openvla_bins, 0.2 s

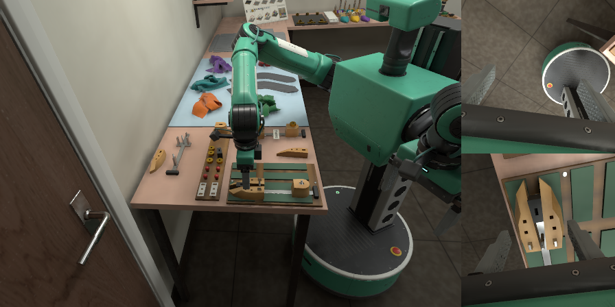R 51 70 843, 7 78 62, 10 -63 77, 76. L 354 101 526, 7 77 63, -37 -56 74, 110. Base. Camera 1492, -7 -78 -63

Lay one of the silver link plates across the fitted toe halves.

97 123 127 128 128 128 175 128 128 128 128 128 128 255 128 128 128
